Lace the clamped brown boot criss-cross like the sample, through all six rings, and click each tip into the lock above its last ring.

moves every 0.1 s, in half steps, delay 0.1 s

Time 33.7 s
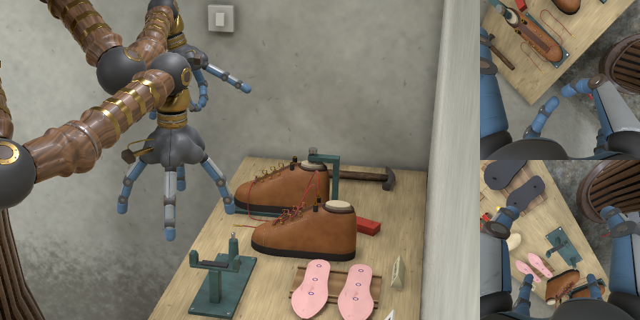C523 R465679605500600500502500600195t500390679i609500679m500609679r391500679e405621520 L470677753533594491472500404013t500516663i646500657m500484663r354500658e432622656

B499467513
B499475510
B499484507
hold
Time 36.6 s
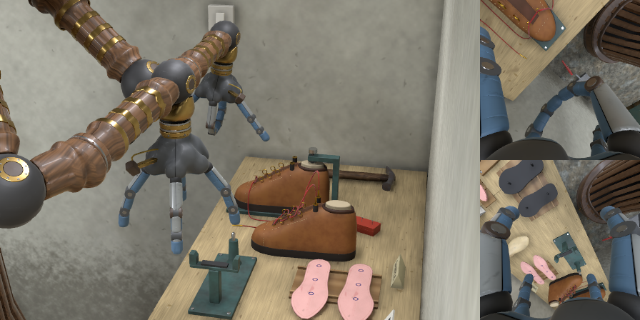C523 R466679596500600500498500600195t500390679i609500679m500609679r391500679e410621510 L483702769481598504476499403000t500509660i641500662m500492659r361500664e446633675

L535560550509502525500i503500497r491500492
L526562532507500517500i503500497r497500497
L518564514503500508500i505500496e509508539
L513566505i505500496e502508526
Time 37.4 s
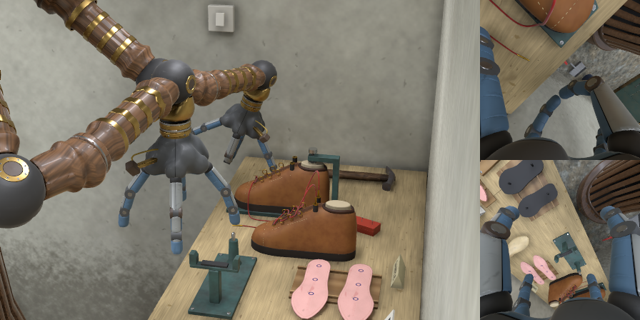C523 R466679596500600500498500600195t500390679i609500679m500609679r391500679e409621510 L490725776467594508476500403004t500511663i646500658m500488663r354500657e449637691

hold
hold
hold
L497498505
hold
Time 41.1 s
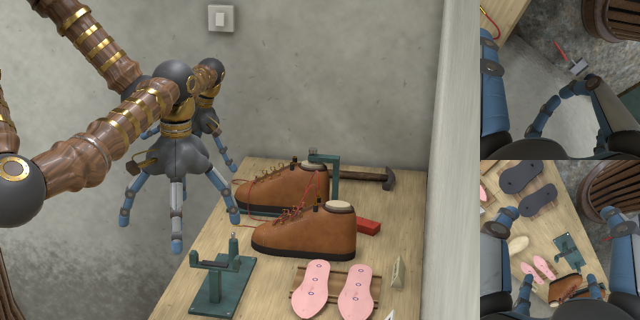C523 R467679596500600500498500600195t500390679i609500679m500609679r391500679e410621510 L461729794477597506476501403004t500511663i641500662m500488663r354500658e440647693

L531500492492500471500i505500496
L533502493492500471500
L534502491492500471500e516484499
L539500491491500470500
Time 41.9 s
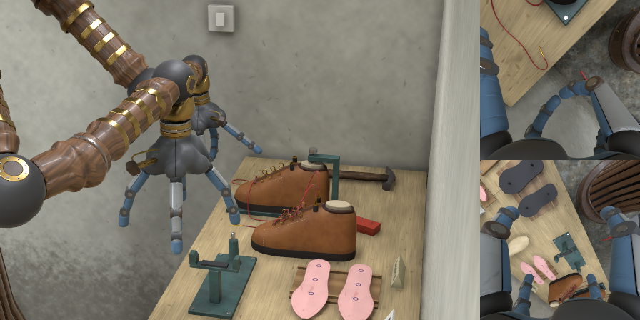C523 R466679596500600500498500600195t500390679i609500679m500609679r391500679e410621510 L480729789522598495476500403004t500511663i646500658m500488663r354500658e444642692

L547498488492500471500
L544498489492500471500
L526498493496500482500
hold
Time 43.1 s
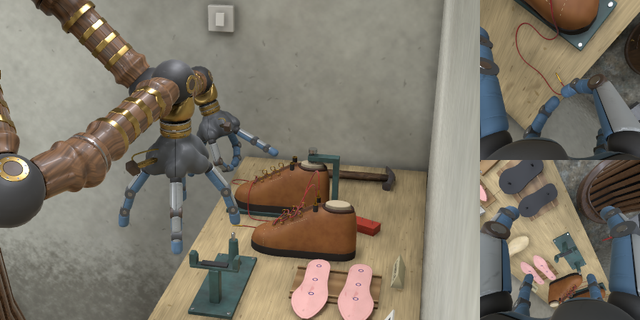C523 R467679597500600500498500600195t500390679i609500679m500609679r391500679e410621510 L494736783533593483454500411012t500516663i646500658m500485663r354500658e443645698

L516534490503528504500
L515532492501520503500
L512530495500510500500
L508518497
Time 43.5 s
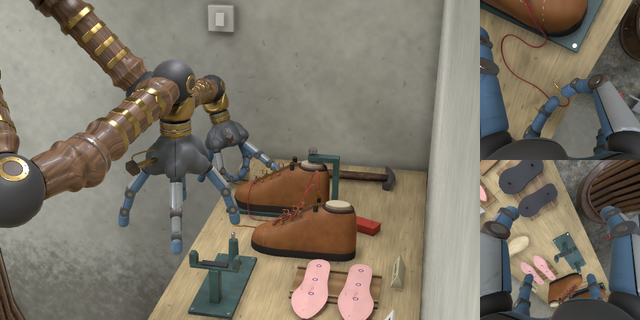C523 R466679597500600500498500600195t500390679i609500679m500609679r391500679e410621510 L498744781527594479441500419012t500516663i646500658m500484663r354500658e441648703

hold
hold
L497498501500500500500
L497500501
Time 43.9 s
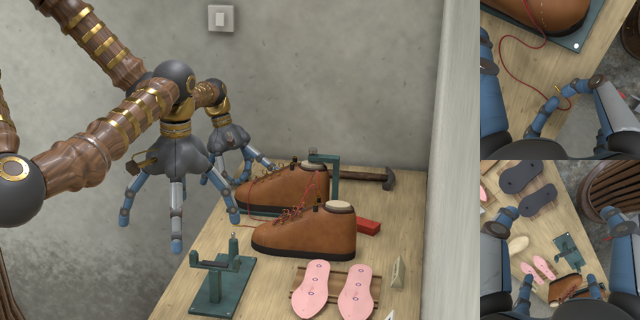C523 R466679596500600500498500600195t500390679i609500679m500609679r391500679e410621510 L498744781528594479441500420012t500516663i646500658m500484663r354500658e441649703

L497508501
L496514503500502500500
hold
hold
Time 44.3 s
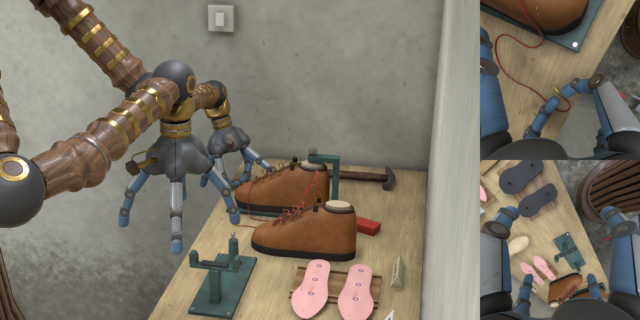C523 R466679597500600500498500600195t500390679i609500679m500609679r391500679e410621510 L498746781527594479440500420012t500516663i646500658m500484663r354500658e441649704

L498500499
hold
hold
hold
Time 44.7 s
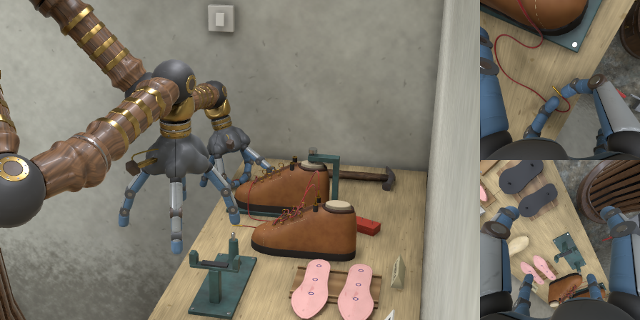C523 R466679596500600500498500600195t500390679i609500679m500609679r391500679e410621510 L498747781527594479440500420011t500516662i646500658m500485662r354500658e441649704

L499502502
L499504502
hold
Lm500499501
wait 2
Lt500496501m500504501
hold
Lt500496501m500504501
Lt500496501m500504501
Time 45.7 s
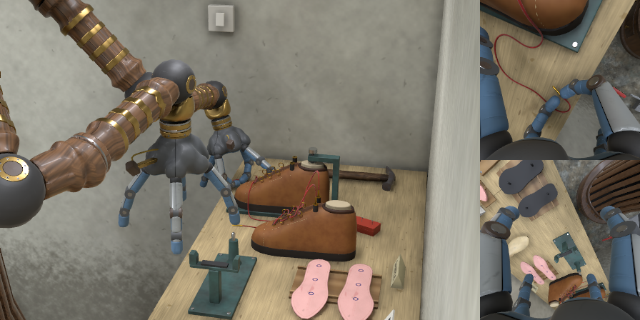C523 R466679596500600500498500600195t500390679i609500679m500609679r391500679e410621510 L498747781527594479440500420004t500512662i646500658m500488662r354500658e441649704

Lt500496501m499504501
Lt500496501m499504501
Lt500499499m499502498r501500501
Lt500497497i497500503m499506495r505500504
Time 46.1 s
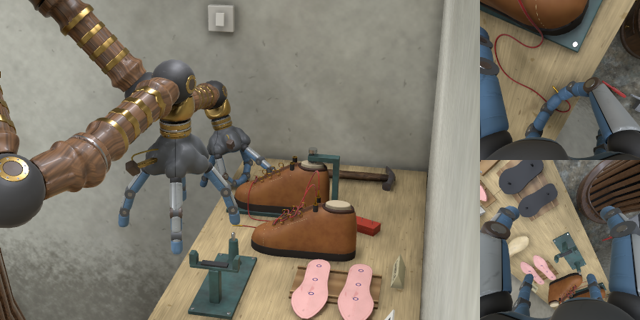C523 R466679596500600500498500600195t500390679i609500679m500609679r391500679e410621510 L498746781527594479440500420000t500508663i646500658m501491663r354500658e441649704

Lt500495495i492500506m499509492r507500506
Li492500506m499509494r508500506
Li492500506r508500506
Li492500506r508500506
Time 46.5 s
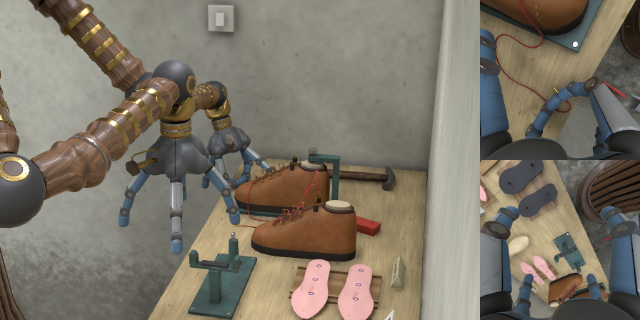C523 R466679596500600500498500600195t500390679i609500679m500609679r391500679e410621510 L498747781527594479440500420000t500508662i638500664m501491662r362500664e441649704

Li492500505r508500505
Li492500505r508500505
Li492500505r508500505
L496488500500502500500t500492494i492500505m499513490r508500505
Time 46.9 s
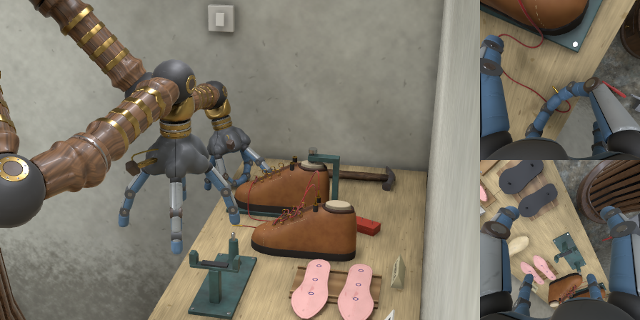C523 R466679596500600500498500600195t500390679i609500679m500609679r391500679e410621510 L498747781527594479440500420000t500508662i629500670m501491662r371500670e441649704

L496462498503504499500t500490492i492500505m499517487r509500505e508490484
L498440495506510497500t500492494i491500504m499512490r508500504e508488472
L499430488509518496500t500493495i493500503m499511492r506500503
L504428484512526495500t500492494i495500502m499512491r505500502
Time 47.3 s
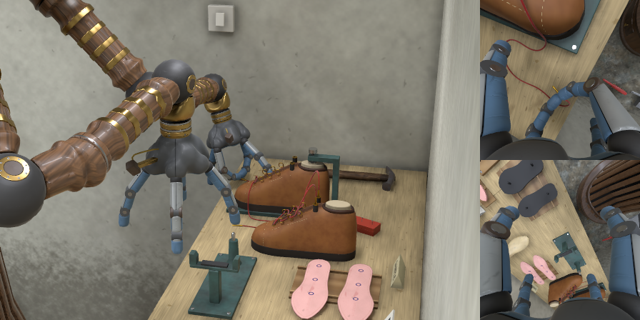C523 R467679597500600500498500600195t500390679i609500679m500609679r391500679e410622510 L498737780528594481435504424000t500508662i619500675m501492663r381500675e441648698

L505430482513532493500t500491493m499514489
L505432482514534491500t500490492m499516487
L506432480514532491500t500489490m499517485e484504474
L507440474514532491500e483504473
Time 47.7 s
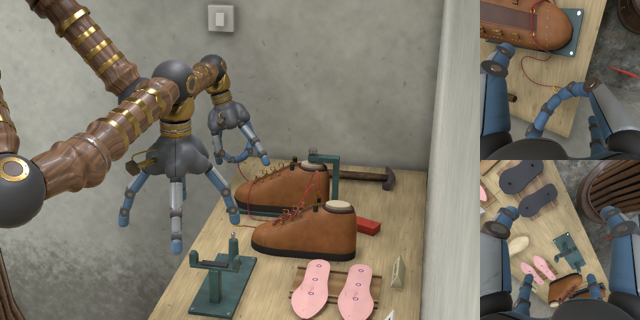C523 R466679596500600500498500600195t500390679i609500679m500609679r391500679e410621510 L499722776529595485420515442000t500508663i616500676m501492663r385500677e436650691

L509456466513534489500e475510474
L511474458511534488500
L512490450509532487500
L514498447507532486500
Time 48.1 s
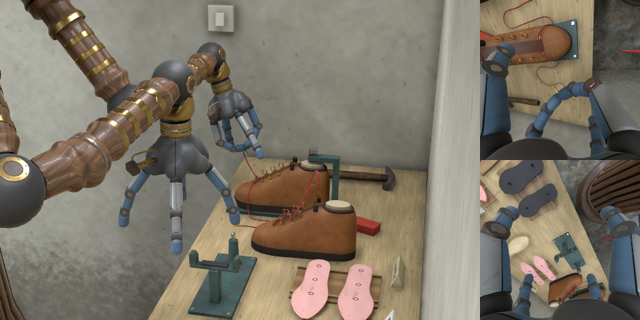C523 R466679596500600500498500600195t500390679i609500679m500609679r391500679e410621510 L502713767533593487410527466000t500508663i616500677m501492663r385500677e428653684

L514500447508532484500
L515500445508532484500e461516480
L515502445507532486500e465512481
L515506449505528487500e468512488
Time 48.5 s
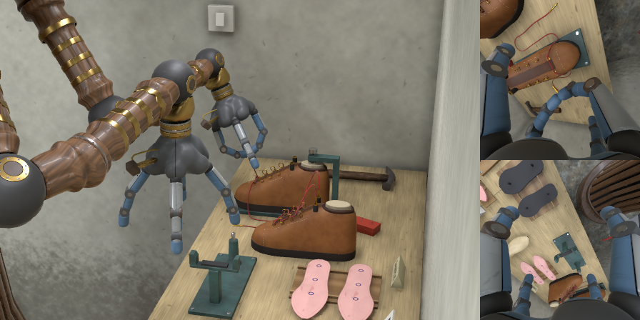C523 R466679596500600500498500600195t500390679i609500679m500609679r391500679e410621510 L506713754540590484408539492000t500508663i616500677m501492663r385500677e419657679

L515512458504522488500e472512492
L515522467504516493500e481508497
L516532477502508496500e494504499
L513530489t500492493i498500501m500513490r501500500
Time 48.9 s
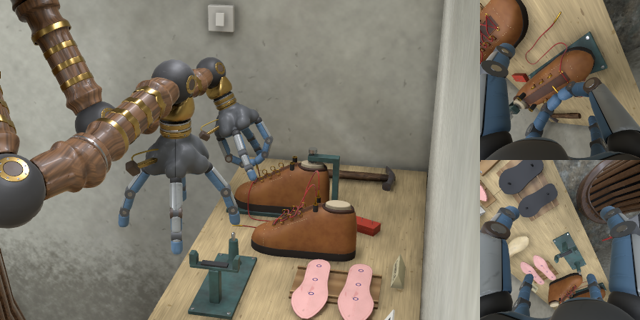C523 R466679596500600500498500600195t500390679i609500679m500609679r391500679e410621510 L510717745543588481411545507000t500508663i616500677m501492663r385500677e414659678

Lt500493494m500511492
L497500501t500494495m500509493
Lm500508494
Lt500495496r499500500
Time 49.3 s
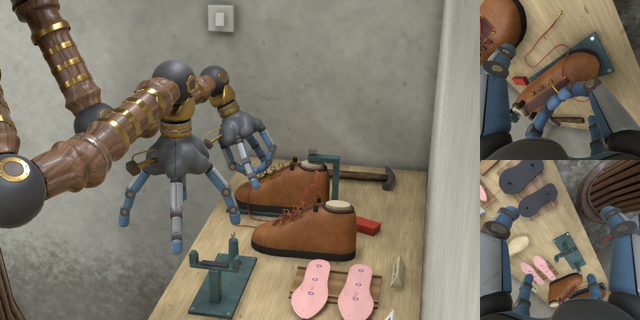C523 R467679596500600500498500600195t500390679i609500679m500609679r391500679e410622510 L512720744544588481411546508000t500508663i615500677m501492663r386500677e414659678

hold
L500502500496506500500i501500500
L501504494488514501500
L500504491484520501500
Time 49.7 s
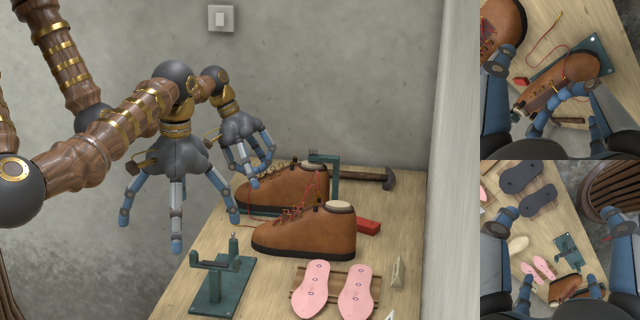C523 R466679596500600500498500600195t500390679i609500679m500609679r391500679e410622510 L512720743543587477412546509000t500508663i615500677m501492663r385500677e415659680

L499504488484522501500
L498504487483522502500m500509494
L498502487480524503500m500508494
L498500490484520501500
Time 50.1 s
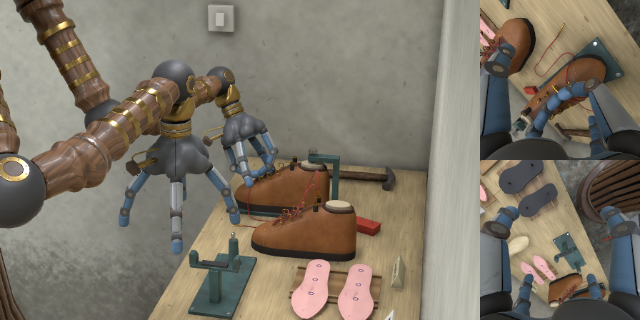C523 R467679597500600500498500600195t500390679i609500679m500609679r391500679e410622510 L512721740536584459413546518000t500508663i616500677m501492663r385500677e422659689

L499498497m500509493
Lm500508494
L498498499500500500500
hold
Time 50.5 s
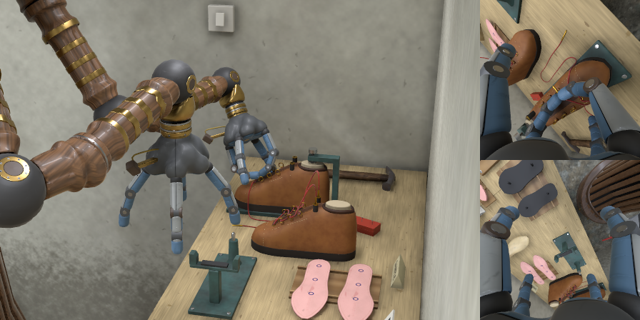C523 R467679597500600500498500600195t500390679i609500679m500609679r391500679e410622510 L512721738533582453414547522000t500508663i616500677m500492663r385500677e423659691

L497498501t500497498m500504497
Lt500500501m501500500
Lt500501500m500499500
Lt500506500i514500493m500494500r486500493
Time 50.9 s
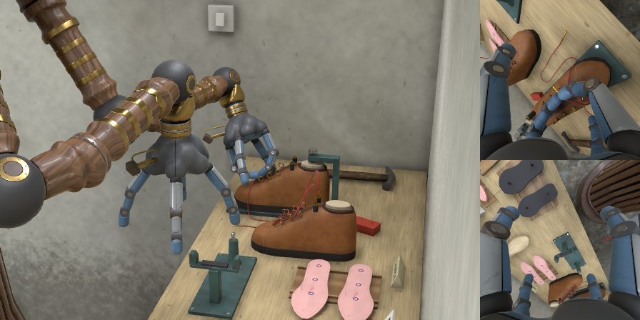C523 R467679596500600500498500600195t500390679i609500679m500609679r391500679e410622510 L512721738533582453414546522000t500508663i616500677m500492663r385500677e423659691

Lt500507500i519500489m500493500r479500489
Lt500506500i518500489m500492500r478500486
Li514500490r485500489
Li513500490m500498500r494500495
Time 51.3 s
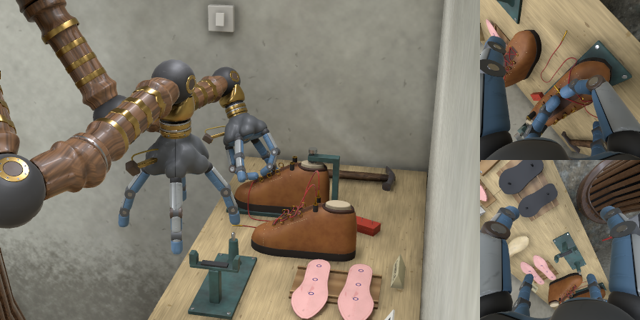C523 R466679596500600500498500600195t500390679i609500679m500609679r391500679e410622510 L512721738533582453414546522011t500515663i634500667m500485663r364500666e423659691

Lr495500496
Li507500495m500501500r494500495
L496494500505496498500
L491486500516490495500r495500496e470504466
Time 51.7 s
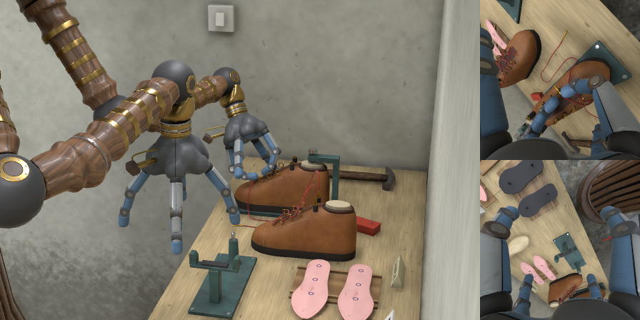C523 R467679596500600500498500600195t500390679i609500679m500609679r391500679e410622510 L512721738533582454414546522013t500516663i645500658m500484663r362500664e422659690

L488484494523488494500r495500496e453508451
L486490484526486493500i501500499r495500496e442510447
L490496481525486495500r495500495
L491500482522488496500
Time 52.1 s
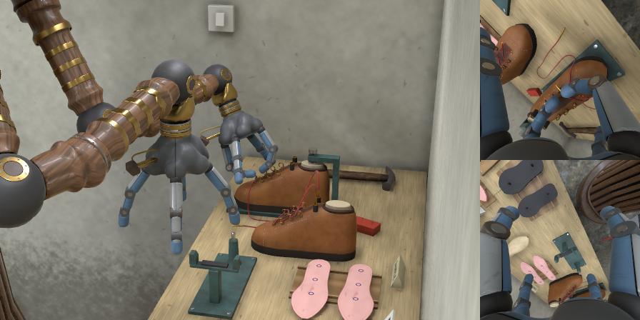C523 R466679596500600500498500600195t500390679i609500679m500609679r391500679e410621510 L510719736541587472414547521012t500516663i645500659m500484663r358500661e409661678

L496508487515492497500r496500496
L503514495508496497500
L507516499r495500496
R498498504 L506516501r495500496
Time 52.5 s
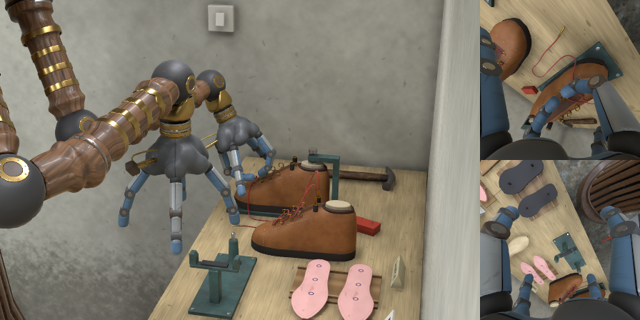C523 R466679596500600500498500600195t500390679i609500679m500609679r391500679e410621510 L510721734544588484414547521012t500516663i644500659m500484663r358500661e404662674

L504510500
Lr499500499
Lr499500499
hold
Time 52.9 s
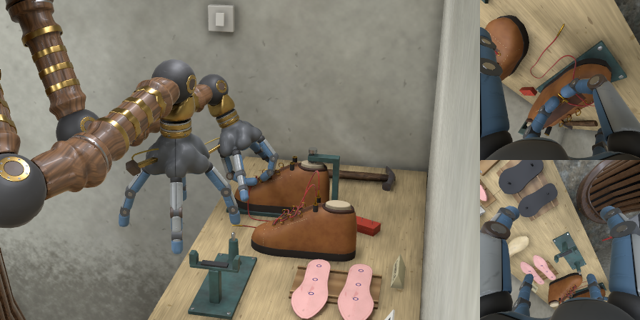C523 R467679597500600500498500600195t500390679i609500679m500609679r391500679e410621510 L511723734544588483414546521012t500516663i644500659m500484663r355500659e404662675

hold
Lt500495500m500505500
hold
Lt500495500m500505500
Lt500495500m500505500
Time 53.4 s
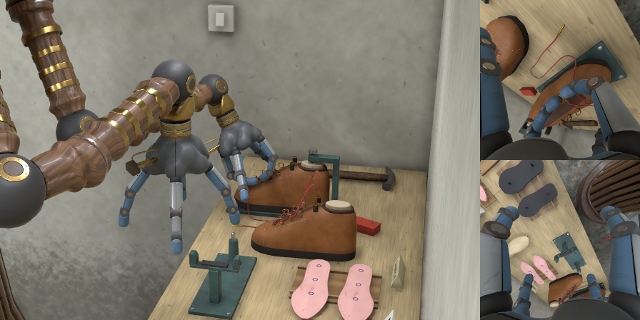C523 R467679597500600500498500600195t500390679i609500679m500609679r391500679e410621510 L511723734544588483414547521004t500511663i644500659m500488663r355500659e404662675

Lt500495500m500505500
Lt500499499m500502499r499500499
Lt500497497i500501500m500505496r501500500
Lt500497497i498500502m500506496r502500502
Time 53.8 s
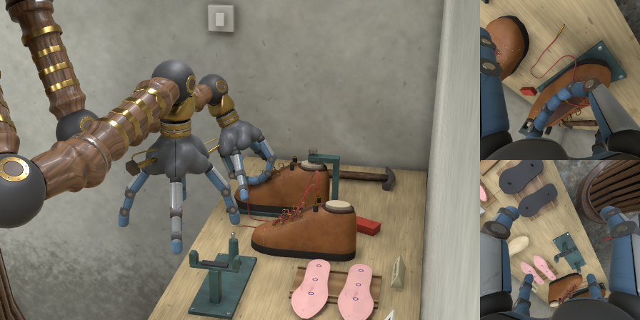C523 R466679596500600500498500600195t500390679i609500679m500609679r391500679e410621510 L511723734544588483414547521000t500508663i644500659m500491663r356500659e404662675

Lt500494496i495500505m500509494r505500504
Lt500493496i491500507m500510493r506500505
Li490500508r508500506
L496500498t500490492m500516487r504500503
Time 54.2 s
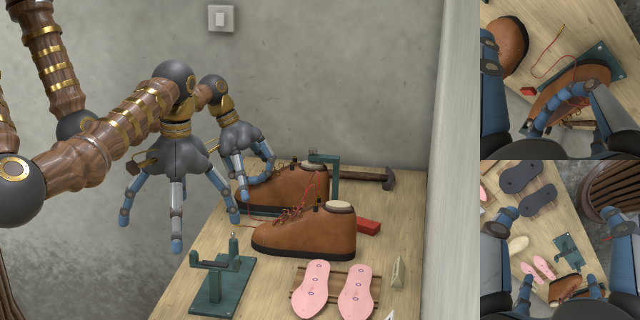C523 R466679597500600500498500600195t500390679i609500679m500609679r391500679e410621510 L511723734544588483414547521000t500508663i636500666m500491663r364500666e404662675

L496500491t500485487m500523479r503500502
L494498486t500485486i498500501m500524477r503500502
L493496483r504500503
L491490486i498500501r505500503
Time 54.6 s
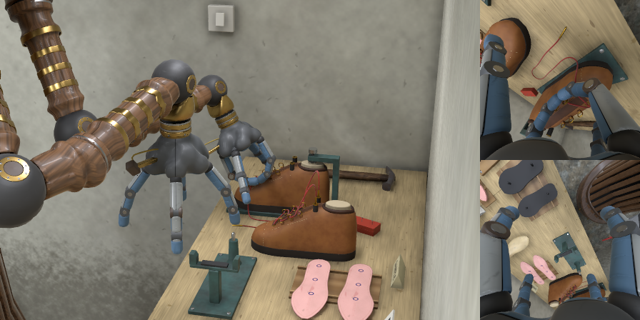C523 R467679597500600500498500600195t500390679i609500679m500609679r391500679e410621510 L510723731544588483414547521000t500507663i631500670m500491664r368500669e402662673

L488480489497502501500i496500503
L482472491494504503500i494500503r501500501
L476464490489506503500i495500503m500525477r503500501e515492497
L472458488485506503500i500500499r503500502
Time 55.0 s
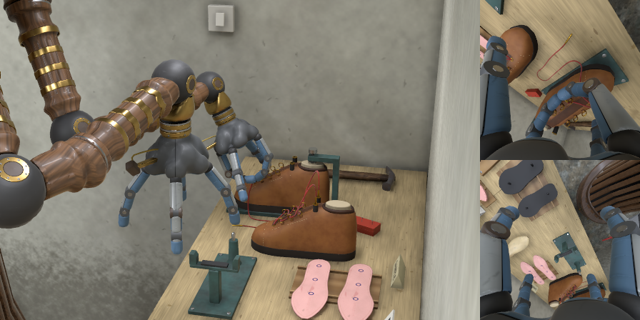C523 R466679596500600500498500600195t500390679i609500679m500609679r391500679e410621510 L507718728542588480414546522000t500507663i626500673m500491664r372500672e402661671

L469454486484506505500r502500501
L465446481484504505500r504500502
L458438476482496504500r502500501
L454434471480492503500e513476466
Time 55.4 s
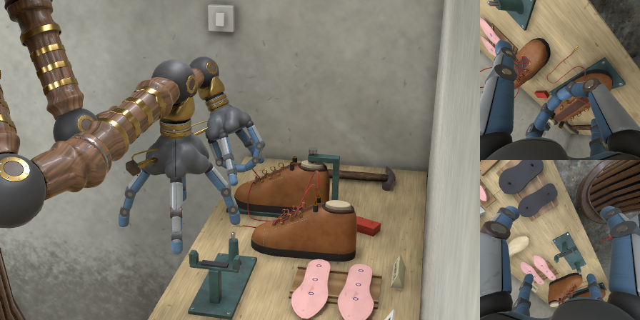C523 R467679597500600500498500600195t500390679i609500679m500609679r391500679e410621510 L500706724539587469413546518000t500507663i622500675m500491664r377500674e404659668

L452430471480490503500r502500501
L454430471482488504500
L454430471482488504500
L457440478482488504500e530452455
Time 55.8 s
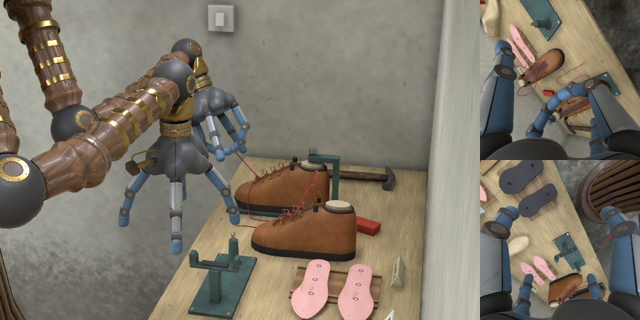C523 R466679596500600500498500600195t500390679i609500679m500609679r391500679e410622510 L490691717541583461411546504000t500507663i622500675m500491664r379500675e405652659

L467458490486488506500r502500501e561424444
L476470494488486505500e580402442
L481484506489482508500e570416460
L486500522490476511500e549450487
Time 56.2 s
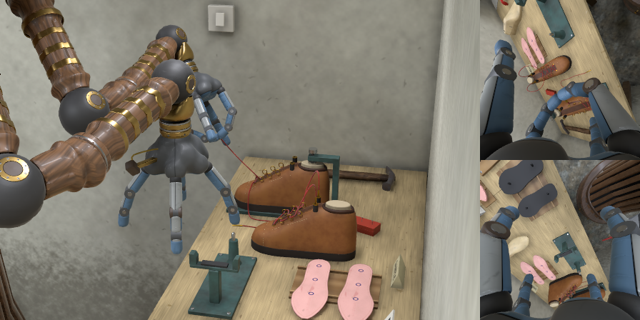C523 R466679596500600500498500600195t500390679i609500679m500609679r391500679e410622511 L484682714543579457410543489000t500507663i622500675m500491664r380500676e418635647

L490512536491470513500e536472501
L492518541493468514500e531480505
L492520541493468514500
L494520537492468511500
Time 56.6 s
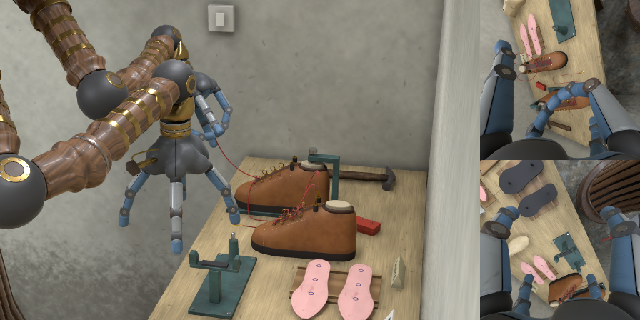C523 R466679597500600500498500600195t500390679i609500679m500609679r391500679e410622511 L482685722545581462412533466000t500507663i622500675m500491664r380500676e426630648

L493522539494468512500
L493520539494468512500
L494520537494468512500
L493520539493468514500
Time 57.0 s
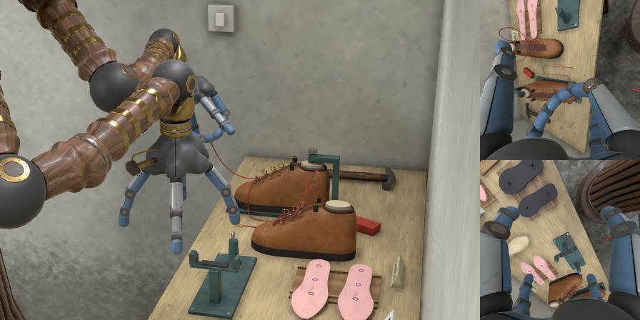C523 R467679596500600500498500600195t500390679i609500679m500609679r391500679e410622510 L481690730546583468421522443000t500507663i622500675m500491664r380500676e433626651

L493520539491468513500
L492520541494468512500e534476518
L494524542494468511500
L495528540494468511500
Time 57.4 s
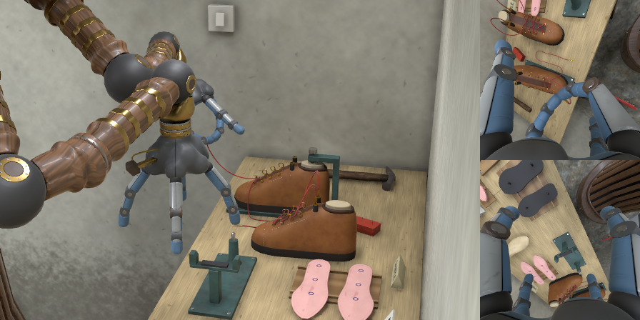C523 R467678597500600500498500600195t500390679i609500679m500609679r391500679e410621510 L480695739544586474436510424000t500507663i622500675m500491664r380500676e440622656

L494532542496466512500
L495536545498466512500e515498515
L494542546500466513500e506508514
L494544546501466512500
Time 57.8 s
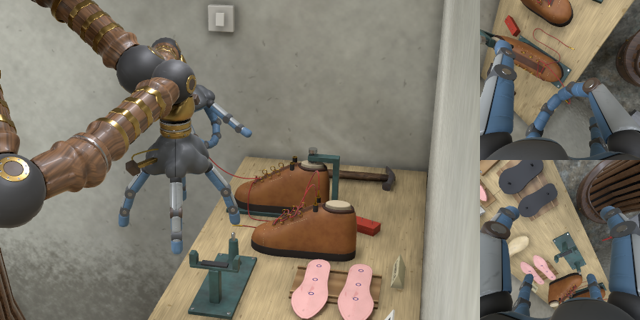C523 R466679596500600500498500600195t500390679i609500679m500609679r391500679e410621510 L479703749542589483457503410000t500507663i622500675m500491664r380500676e444622660

L494544546501466512500
L495544545501466512500
L497542546502468510500
L494542546501466512500
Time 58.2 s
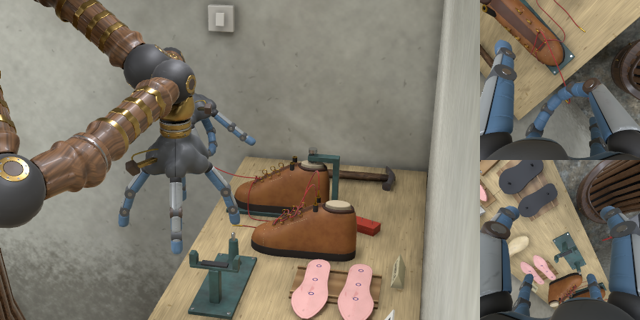C523 R466679597500600500498500600195t500390679i609500679m500609679r391500679e410621510 L478714759537593493482499402000t500507663i622500675m500491664r380500676e448621666

L494544546501466512500
L496544543501466512500
L499548536500466509500
L502552526501466507500
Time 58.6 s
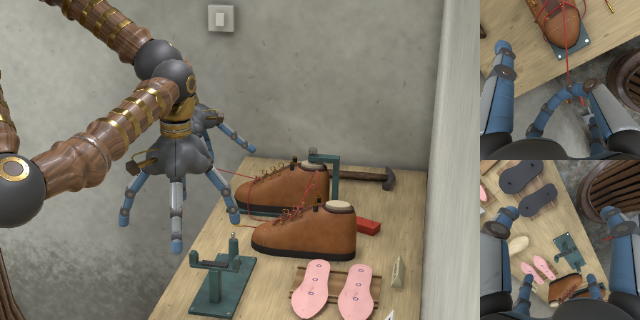C523 R466679597500600500498500600195t500390679i609500679m500609679r391500679e410621510 L477724769529596501509498400000t500507663i622500675m500491664r380500676e453620673

L509556514501468507500
L517558507502470505500e515490515
L529550506503478504500
L544536511501488503500
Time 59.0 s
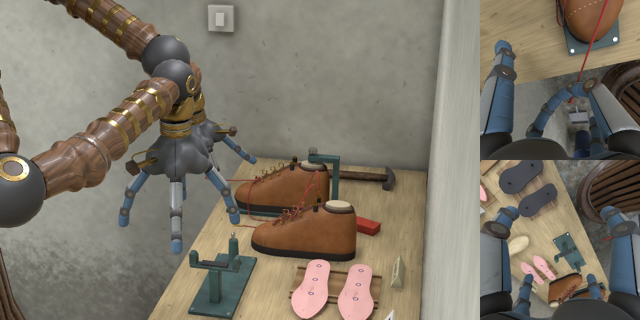C523 R466679596500600500498500600195t500390679i609500679m500609679r391500679e410622510 L480737772524597508532499405000t500507663i622500675m500491664r380500676e456619677

L557526516
L560522520
L553518519
L546512515
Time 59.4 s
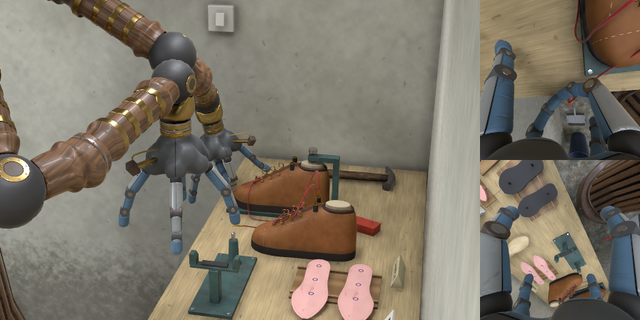C523 R467679597500600500498500600195t500390679i609500679m500609679r391500679e410622510 L493744776522597508535500406000t500507663i622500675m500491664r380500676e459620685

L541508512e511496526
L537506510e511494526
L525502508
L509500505
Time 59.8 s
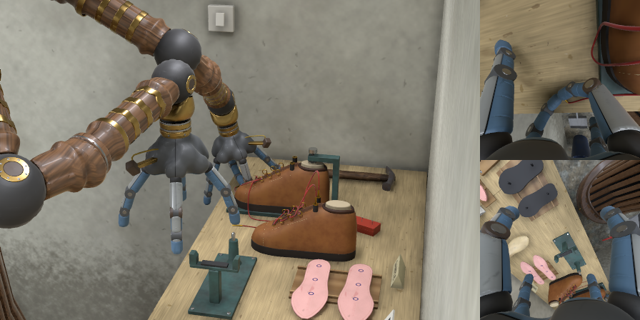C523 R466679596500600500498500600195t500390679i609500679m500609679r391500679e410621510 L503746778522597508535500406000t500507663i622500675m500491664r380500676e461619690

hold
hold
Lt500489491i505500497m500519484
L497500501500498500500t500497498i502500499m500506496
